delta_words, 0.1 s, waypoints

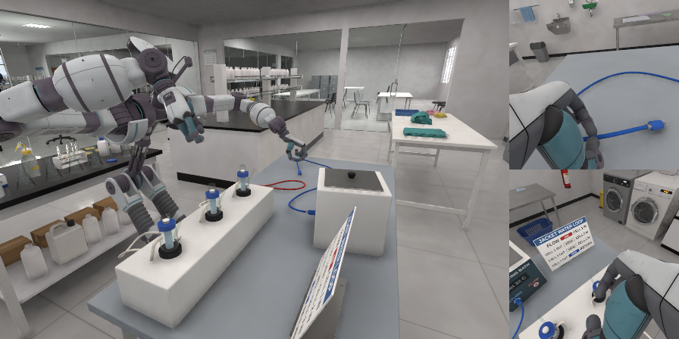R -166 176 807, 45 84 29, 14 26 -96, 19, tips 24 31 133, 25 85 135, 8 54 93. L 239 473 1464, -1 93 -38, -100 0 3, 0, tips 25 -45 134, 28 -67 136, 9 -56 79. Base. Camera 1360, -1 33 94, 100 2 0

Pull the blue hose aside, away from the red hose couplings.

R right 1 tipaway 0 open 1t500500500i500501499m501500501 L down 33 away 13 tipaway 0t500495497i501505498m500501502 B501500500
